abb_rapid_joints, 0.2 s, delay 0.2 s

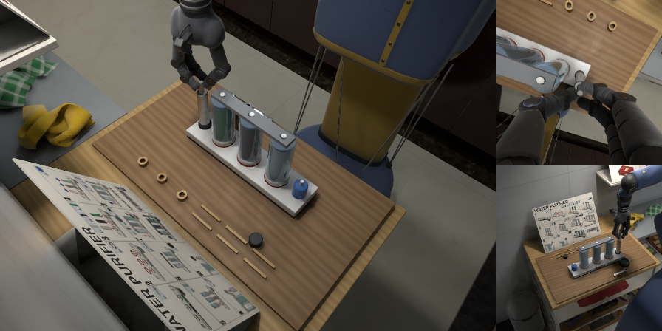R joints 135 41 -126 127 -67 24 -113, 609 -219 189, 0 1 -100, 23 -97 -1, 0, tips 0 -14 176, 15 11 178, -15 7 176. Torso joints 573. Camera 1069 230 760, -48 -32 -82, -60 80 4
MoveAbsJ [135.2,40.8,-126.3,126.9,-66.8,23.5,-113.0], vmax, fine, tool0;
g_MoveTo 0.1;
Set_thumb [0.0,-13.7,175.8];
Set_index [15.2,11.1,178.1];
Set_middle [-15.2,6.7,176.2];
Set_torso [573.2];

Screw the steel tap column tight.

MoveAbsJ [133.5,41.3,-123.7,126.7,-68.7,23.6,-68.6], vmax, fine, tool0;
g_MoveTo 0.0;
Set_thumb [0.0,-4.4,171.8];
Set_index [15.2,1.0,174.1];
Set_middle [-15.2,1.6,174.7];
Set_torso [571.9];
